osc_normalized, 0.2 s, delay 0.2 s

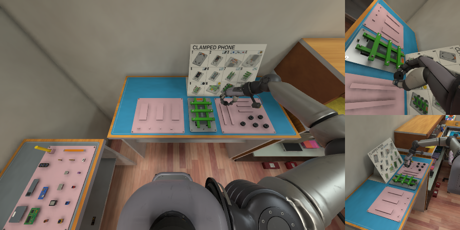R 494 -289 104, -1 0 -100, 51 86 0, 18, tips 12 24 105, 20 54 105, 5 55 105, -8 36 47. Base. Head 0 59. Camera 118 -3 602, 52 0 -86, 0 -100 0

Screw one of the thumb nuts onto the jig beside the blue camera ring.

[0.046, 0.163, -0.001, 0.012, 0.006, 0.219, 0.90, 0.000, 0.000, 0.000, 0.000, 0.000, 0.000, 0.000, 0.000, 0.000, 0.000, 0.000, 0.000, 0.000, 0.000, 0.000, 0.000, 0.000]
